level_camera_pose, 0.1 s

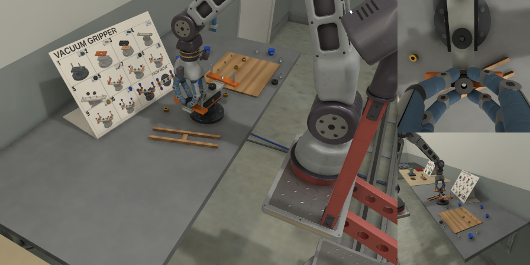R -27 632 908, 0 100 1, 80 0 -60, 9, tips 18 -12 146, 18 12 147, -18 13 146, -18 -12 147. Base. Camera 750, 0 65 76, 100 0 0
R493658477500600501580500440009t500500500i500500500m500500500r500500500 B500500500

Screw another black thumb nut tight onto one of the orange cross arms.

R493658477500600501579500438002t500505500i500495500m500496500r500505500
